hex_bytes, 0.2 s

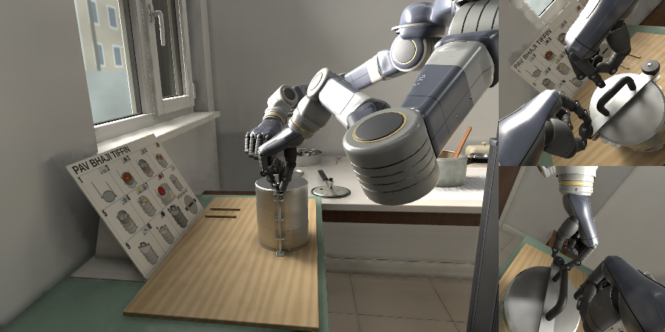R 31 228 842, -14 94 -30, -40 -33 -86, 0, tips 21 44 81, 17 48 124, 6 43 74, -10 40 66, -22 39 60. L 55 239 754, -1 100 0, 93 1 -37, 4, tips 4 -34 124, 26 -61 126, 7 -44 69, -10 -41 63, -21 -40 56. Base. Camera 429, -1 25 97, 100 5 0

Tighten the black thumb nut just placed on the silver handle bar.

800800800800800800FFF800800800800800800800800800800800800800800800800800800800800800FFF7A889C82585777C829800800800800800800800800800800800800
